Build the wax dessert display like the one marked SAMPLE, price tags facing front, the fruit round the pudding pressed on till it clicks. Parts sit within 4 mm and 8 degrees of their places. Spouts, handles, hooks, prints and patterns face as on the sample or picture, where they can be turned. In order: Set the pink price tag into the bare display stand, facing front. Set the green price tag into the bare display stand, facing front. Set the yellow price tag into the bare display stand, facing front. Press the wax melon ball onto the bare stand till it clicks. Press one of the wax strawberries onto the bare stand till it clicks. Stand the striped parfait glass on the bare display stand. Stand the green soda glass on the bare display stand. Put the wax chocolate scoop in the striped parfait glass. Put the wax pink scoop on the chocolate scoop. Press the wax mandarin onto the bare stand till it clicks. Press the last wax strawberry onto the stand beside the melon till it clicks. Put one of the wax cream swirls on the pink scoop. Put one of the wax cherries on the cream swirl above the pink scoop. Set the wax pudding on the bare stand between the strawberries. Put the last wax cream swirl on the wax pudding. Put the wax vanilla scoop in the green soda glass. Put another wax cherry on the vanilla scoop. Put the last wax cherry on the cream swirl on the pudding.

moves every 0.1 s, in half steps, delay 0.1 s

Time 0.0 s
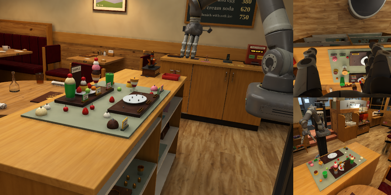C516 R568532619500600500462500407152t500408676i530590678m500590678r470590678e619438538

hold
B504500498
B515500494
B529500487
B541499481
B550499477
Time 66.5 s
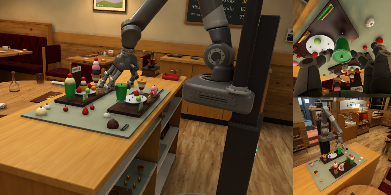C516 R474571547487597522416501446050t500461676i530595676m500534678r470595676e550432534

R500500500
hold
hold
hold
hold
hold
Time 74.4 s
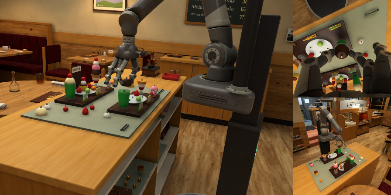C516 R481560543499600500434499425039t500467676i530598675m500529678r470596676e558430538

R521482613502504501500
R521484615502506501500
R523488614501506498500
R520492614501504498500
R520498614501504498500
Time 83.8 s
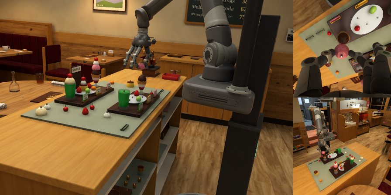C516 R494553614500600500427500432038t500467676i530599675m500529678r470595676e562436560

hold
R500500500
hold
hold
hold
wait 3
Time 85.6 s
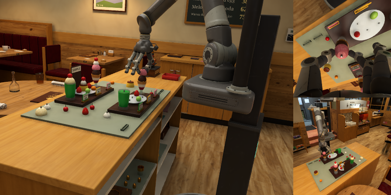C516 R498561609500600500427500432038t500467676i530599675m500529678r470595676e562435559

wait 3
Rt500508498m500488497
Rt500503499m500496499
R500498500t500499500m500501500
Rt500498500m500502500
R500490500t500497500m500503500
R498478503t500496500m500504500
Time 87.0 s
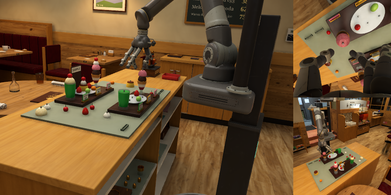C516 R492554616498600503427501432044t500464676i530621660m500532678r470620661e561436561

R431516591507500507500t500505499i500502498m500493498r500501499
R431524591509500509500t500503500i500503497m500499500r500501499
R431528591510500507500i500502498m500496499
R432532589509500509500i500505496m500503501
R433538588509500509500
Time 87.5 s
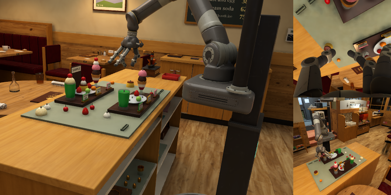C516 R473558641493599509427501432036t500468675i530621660m500527677r470624658e549450578

R435544586509500509500i500503497
R435548586509500509500
R435552582510500507500
R440558578510500507500
R448562566507498507500
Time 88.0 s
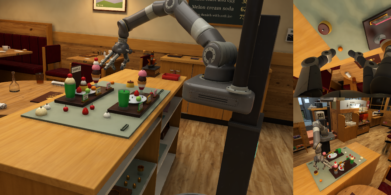C516 R455570665487598515426500432038t500468676i530625657m500529678r470625657e534474592

R460560553507498507500
R474550533507500505500
R486538517
R495522507
hold
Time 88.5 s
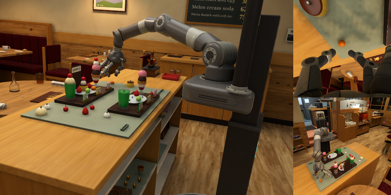C516 R445585678483597519427500432038t500468676i530625657m500529678r470625657e526496597

R500500500
hold
hold
hold
hold
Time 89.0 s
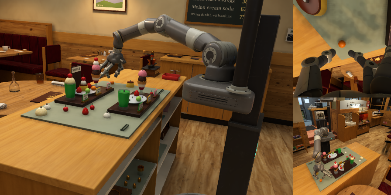C516 R445586678483597519427501432038t500468676i530625657m500529678r470625657e526497597

R500506500
R500516500
R501530498
R502538497499500502500
R501536498
R502526501t500504500m500496500
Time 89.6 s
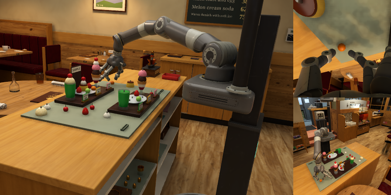C516 R445592677483597519427500432038t500468676i530625657m500529678r470625657e526499598

R500514500m500495500
R500506500t500504500m500495500
Rt500504500m500495500
Rt500504500m500495500
Rt500504500m500495500
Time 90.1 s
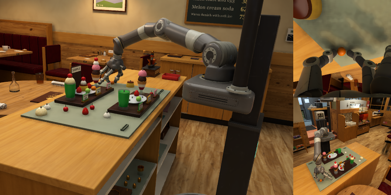C516 R445596677482597519427500432028t500472676i530625657m500524678r470625657e525501598

Rt500504500m500495500
Rt500499500m500499500
Rt500508498i500497503m500487495r500498502
Rt500517494i500493506m500474488r500494505
Rt500524490i500493506m500466483r500493506
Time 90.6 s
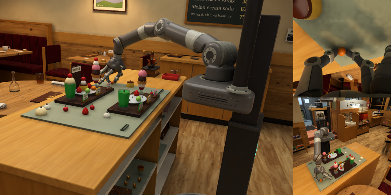C516 R445596677482597519427500432022t500475676i530625657m500520678r470624657e526501598

Ri500492506r500492506
Rt500523490i500492506m500467483r500492506
R500498500i500492506r500492506
R501488498i500492505r500492505
R501474498i500492505r500492505
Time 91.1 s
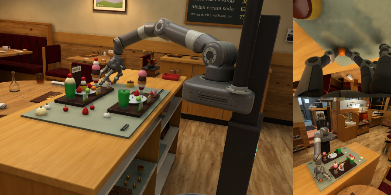C516 R445596677482597519427500432018t500477675i530612667m500518677r470613667e526501598

R500452500i500492505r500492505
R501430498i500492505r500492505
R506406492500502500500
R512394479
R522394462500506500500e534404475
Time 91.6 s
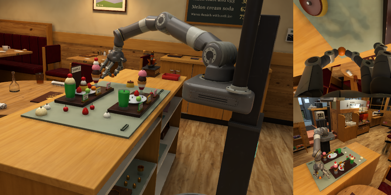C516 R446580677482596519426500432018t500477675i530601674m500518677r470601674e527491596

R532404444498510499500
R542416427498512499500
R547430416498512499500
R551444406498514499500
R555456402498516499500
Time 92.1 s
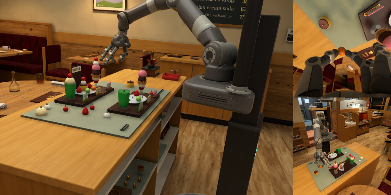C516 R455555660483596521421500439018t500477675i530600675m500518677r470600675e539461584

R557468398498516499500
R558476397498516499500
R558486397497516498500
R558494397497516498500
R559504395498516499500
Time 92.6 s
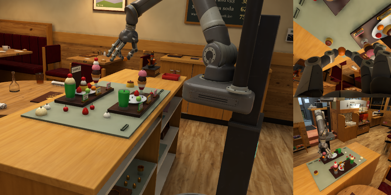C516 R471546632486596524412500452018t500477675i530600675m500518677r470600675e553439562

R559512395498516499500
R556520395497516498500
R555530402497516498500
R552544405498516499500
R550554408498514499500
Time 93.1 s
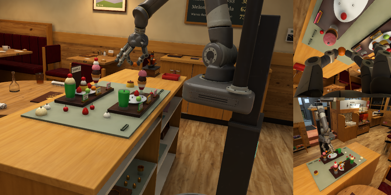C516 R488550604490596525406499466018t500477675i530600675m500518677r470600675e563429541

R546570417498512499500
R538584432498510499500
R526588452498508499500
R517582473
R508566486
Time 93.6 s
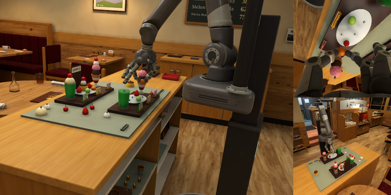C516 R499571583494596526403500477018t500477675i530599675m500518677r470600675e562429538

R503544495
R501522498
R500508500
hold
hold
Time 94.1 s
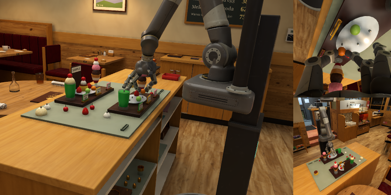C516 R500582581494597525403500477018t500477675i530599675m500518677r470600675e554432543

hold
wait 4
R502502497500502500500
R502504494
R502506494
R502510497
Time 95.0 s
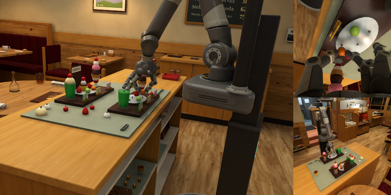C516 R500582580494597525402500478018t500477675i530599675m500518677r470600675e554432543

R502512497
R501514498
R500516500
R500516500e489508512
R500516500
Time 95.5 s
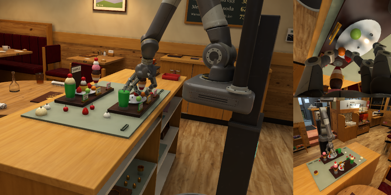C516 R501586580494597525402500478018t500477675i530599675m500518677r470600675e550433544

R500512500
R500506500
hold
hold
R500510500
R500518500
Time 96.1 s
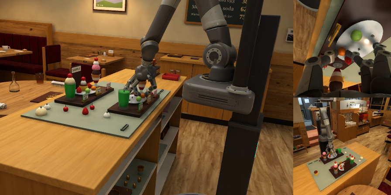C516 R501588580494597525402500478018t500477675i530599675m500518677r470600675e549434545

R500524500
R500528500
R502530501
R502530501
R500524500
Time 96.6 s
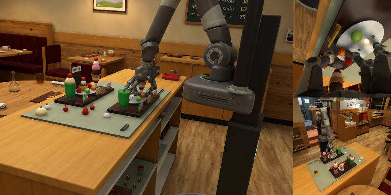C516 R501589580493596526402499478018t500477674i530600675m500519676r470600675e547435545

R500516500
R500508500
R500504500
R500504500
hold
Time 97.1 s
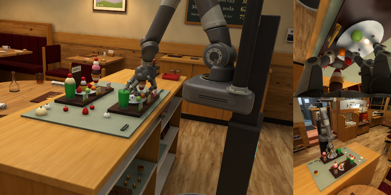C516 R501588580494596526402500478018t500477674i530600675m500518676r470600675e548435545

R501504498
hold
Rt500517494m500474489
R500502500t500506498m500491497
R500500500t500499500m500501500
Rt500498500m500502500
R500500500t500497500m500503500
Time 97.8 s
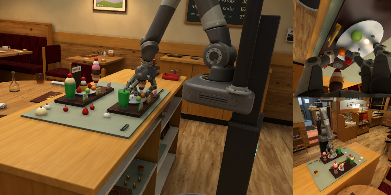C516 R501588580494597525402500478020t500476675i530600675m500520677r470600675e548434545

R498490499t500496500m500503500
R495478494t500493500i500512493m500507500r500512492
R482462485497498500500t500495501i500515491m500506501r500518488
R466450471496498499500i500513491m500505501r500519487
R445446456494496498500i500509493r500514490
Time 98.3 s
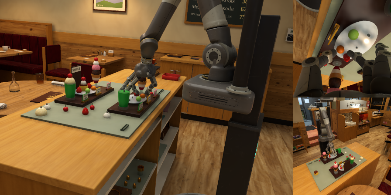C516 R499583578494597525403499477033t500470675i530609669m500527677r470609669e552433543

R428450442492494497500i500508493r500508493
R420456434490494498500i500510492m500501500r500504496
R415464430490494498500r500503497
R411470428490494498500
R413478426490494498500i500501499r500505496
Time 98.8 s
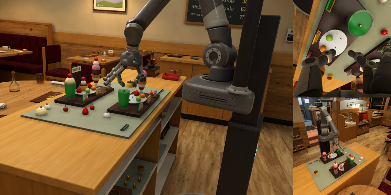C516 R479570562495598517404500473037t500469676i530624658m500529678r470620661e552432540

R411486425490492498500r500505496
R410494427490492498500r500503497
R410504427490494498500i500502498
R411514428490494498500r500502498e425546516
R415528430490494498500
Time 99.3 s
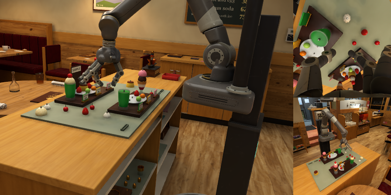C516 R454567541498600508406500467037t500469676i530623659m500529678r470622659e535440543

R423544436491494499500
R440560450493494500500
R460566467
R479558485
R492542494499498502500
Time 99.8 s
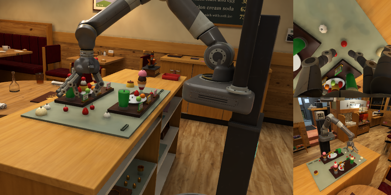C516 R435580525501600501408501462037t500469676i530623659m500529678r470623659e515456544

R500522500
R500508503
hold
hold
hold
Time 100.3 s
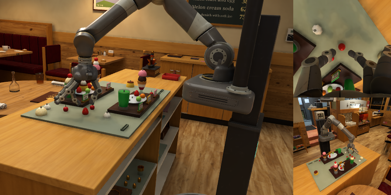C516 R434586524500600500408500461037t500469676i530623659m500529678r470623659e512459544

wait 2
R500506500
R500516500
R500528500
R500538500
R501536498
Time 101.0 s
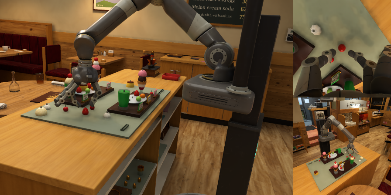C516 R434590524500600500408500461037t500469676i530623659m500529678r470623659e510461544

R501528498t500504500i500502498m500496500r500502498
R500514500t500505500
R499506502m500496500
Rt500505500m500496500
Rt500504500m500496500
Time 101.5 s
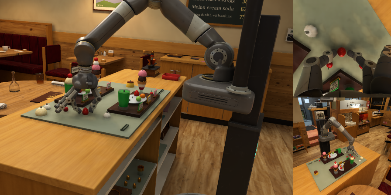C516 R434596524500600500408500461030t500473676i530622659m500526678r470622659e508464544

Rt500504500m500496500
Rt500504500m500496500
Rt500504499i500502498m500494498r500502498
Rt500512495i500499501m500481492r500499501
Rt500520491i500495504m500469485r500495504
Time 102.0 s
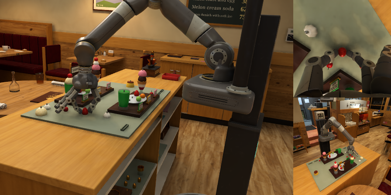C516 R434596524500600500408500461022t500477676i530622660m500522678r470622660e508464544

Rt500522490i500492506m500467484r500492506
Rt500522491i500491507m500467484r500491507
Ri500492506r500492506
R500498500i500492505r500492505
R500488500r500495503
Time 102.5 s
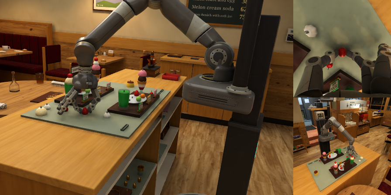C516 R434596524500600500408500461019t500478675i530611668m500520677r470611668e508464544

R503472502500502500500i500495503r500496503
R510448507500508500500i500494504r500494503
R520428514500514500500i500493504r500496502
R538416529500524500500i500496502r500501499
R556416542500536500500
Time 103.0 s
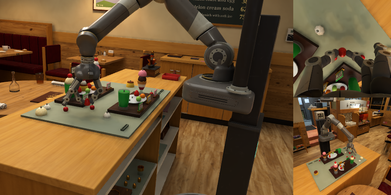C516 R438583526500600500405500469019t500478675i530601674m500520677r470599676e514457544

R568426553500546500500i500499500
R578442560501552498500e579444502
R582458565501556498500i500497501e576452500
R583472566500556497500i500497501e570460491
R586486565500558497500i500496501e564468489
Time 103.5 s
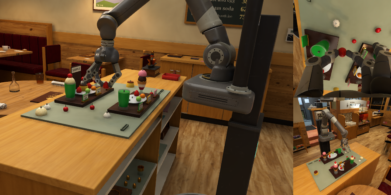C516 R458566542499600501401499516019t500478675i530598675m500520677r470603674e536439544

R585496567501558498500
R583512566501556498500
R581530562501554498500
R566550552501544498500
R548562539501532498500
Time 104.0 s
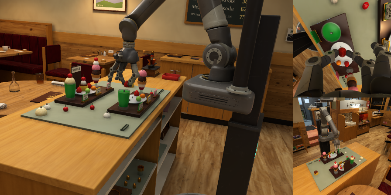C516 R481570560500600502424499565019t500478675i530594676m500520677r470603674e551433541

R527558521501518498500
R510544507500506500500
R502524501
R499508502
hold
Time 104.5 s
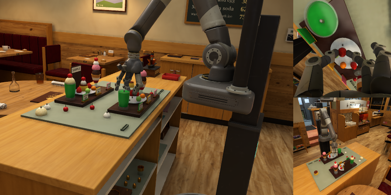C516 R486581564501600501432500573019t500478675i530594676m500520677r470603674e546436546

hold
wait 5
R496502495
R491504491
R489508492
R490510493
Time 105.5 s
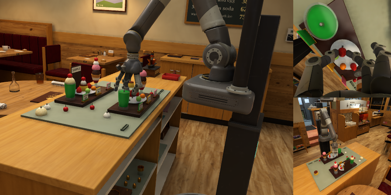C516 R485582563501600501432499573019t500478675i530594676m500520677r470603674e545436546

R493512495
R497512498
R498516499
R500518500
R500516500
